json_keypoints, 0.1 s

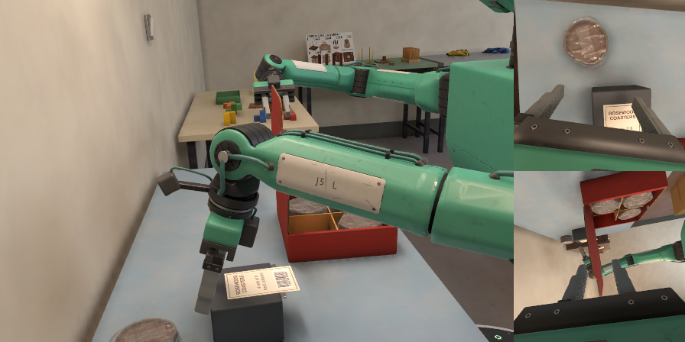R 560 -239 237, -2 91 -42, -100 -2 0, 40. L 713 356 119, 30 -5 -95, -12 -99 1, 110. Base. Camera 645 960 492, -2 -95 -32, -100 4 -6
{"right": {"points": [562.1, -348.2, 288.1, 590.2, -238.9, 237.3, 529.8, -240.0, 237.6]}, "left": {"points": [676.2, 361.5, 233.6, 705.0, 291.3, 120.2, 720.5, 420.2, 118.7]}, "base": [0.0, 0.0, 0.000]}

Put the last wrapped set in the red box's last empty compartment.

{"right": {"points": [562.3, -348.4, 288.1, 590.2, -239.0, 237.5, 529.8, -240.1, 237.8]}, "left": {"points": [724.9, 377.3, 224.6, 758.5, 310.3, 110.6, 765.1, 440.0, 110.3]}, "base": [0.0, 0.1, 0.000]}
